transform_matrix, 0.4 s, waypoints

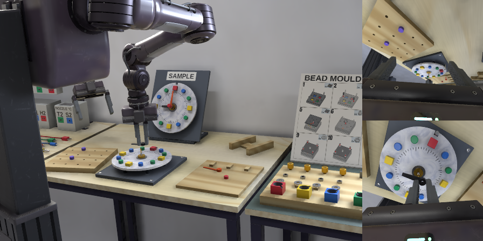R 347 81 99, 0 -1 -100, 76 -65 0, 14. L 368 380 144, -14 -53 -84, 97 -26 0, 110. Base. Camera -530 -1083 571, 65 71 -27, 73 -68 -7
right matrix: 0.654 0.757 0.001 0.347 0.757 -0.654 -0.006 0.081 -0.004 0.005 -1.000 0.099; gripper: 0.014
left matrix: 0.214 0.967 -0.141 0.368 0.810 -0.256 -0.528 0.380 -0.546 -0.002 -0.838 0.144; gripper: 0.110
base: 0.000 0.000 0.000

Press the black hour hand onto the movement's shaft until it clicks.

right matrix: 0.657 0.754 0.000 0.343 0.754 -0.657 -0.001 0.089 0.000 0.001 -1.000 0.092; gripper: 0.000
left matrix: 0.214 0.967 -0.142 0.368 0.810 -0.256 -0.528 0.379 -0.546 -0.002 -0.838 0.144
base: 0.001 0.000 0.000
